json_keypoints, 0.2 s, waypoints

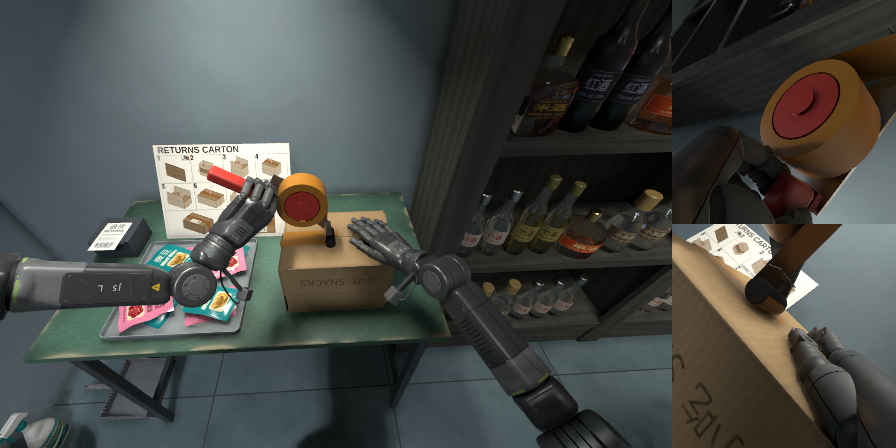R 547 -65 895, 37 28 -89, 71 54 46, 28, tips 50 106 74, 27 143 94, 4 154 101, -18 145 97, -40 123 85. L 555 180 1093, 100 7 -1, -6 84 -54, 14, tips 23 -34 122, 21 -66 127, 5 -59 125, -12 -53 120, -27 -56 108. Base. Head 2 43. Camera 74 4 1467, 72 3 -69, 4 -100 0
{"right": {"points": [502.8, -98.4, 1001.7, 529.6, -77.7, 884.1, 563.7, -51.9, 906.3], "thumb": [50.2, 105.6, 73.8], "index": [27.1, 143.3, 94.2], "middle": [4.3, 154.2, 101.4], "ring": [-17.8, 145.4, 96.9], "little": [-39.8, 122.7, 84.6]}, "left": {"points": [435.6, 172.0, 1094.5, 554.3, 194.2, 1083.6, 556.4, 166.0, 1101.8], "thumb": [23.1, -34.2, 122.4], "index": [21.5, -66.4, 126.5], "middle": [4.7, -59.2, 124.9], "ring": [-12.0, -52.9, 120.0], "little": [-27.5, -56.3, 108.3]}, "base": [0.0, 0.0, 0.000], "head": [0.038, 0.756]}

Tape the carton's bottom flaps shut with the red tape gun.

{"right": {"points": [483.6, -99.0, 1034.0, 495.5, -89.5, 912.5, 531.5, -61.6, 927.7], "thumb": [53.8, 105.0, 74.5], "index": [27.0, 143.6, 96.9], "middle": [4.3, 153.3, 102.0], "ring": [-17.5, 144.3, 98.0], "little": [-39.4, 122.1, 85.5]}, "left": {"points": [436.2, 172.7, 1094.1, 555.2, 189.5, 1086.5, 556.6, 171.9, 1097.4], "thumb": [11.6, -69.7, 103.2], "index": [20.1, -41.6, 116.7], "middle": [5.2, -49.1, 120.0], "ring": [-12.3, -51.4, 119.4], "little": [-27.8, -56.9, 108.2]}, "base": [-0.2, -0.1, 0.001], "head": [0.041, 0.757]}
